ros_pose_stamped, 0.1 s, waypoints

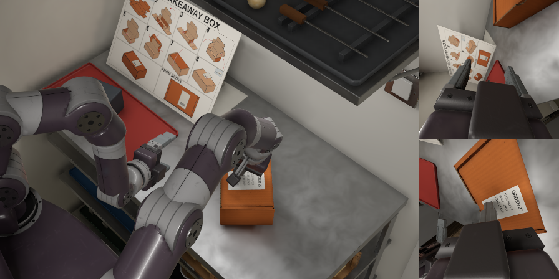R 565 18 94, 5 36 -93, 43 -85 -31, 0. L 460 165 131, 88 26 -38, -37 -10 -92, 78. Base. Camera -165 -621 1311, 46 47 -75, 71 -71 0
right_pose: {position: {x: 0.5648, y: 0.0178, z: 0.0941}, orientation: {x: -0.959, y: -0.214, z: -0.065, w: 0.175}}
right_gripper: {position: 0.0000}
left_pose: {position: {x: 0.4603, y: 0.1654, z: 0.1310}, orientation: {x: -0.665, y: 0.499, z: -0.330, w: 0.446}}
left_gripper: {position: 0.0783}
base: {forward: 0.0000, left: 0.0000, turn_left: 0.000}

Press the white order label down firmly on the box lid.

right_pose: {position: {x: 0.5591, y: 0.0235, z: 0.0781}, orientation: {x: -0.958, y: -0.215, z: -0.070, w: 0.178}}
left_pose: {position: {x: 0.4561, y: 0.1810, z: 0.1330}, orientation: {x: -0.669, y: 0.507, z: -0.326, w: 0.435}}
base: {forward: -0.0001, left: -0.0005, turn_left: 0.000}
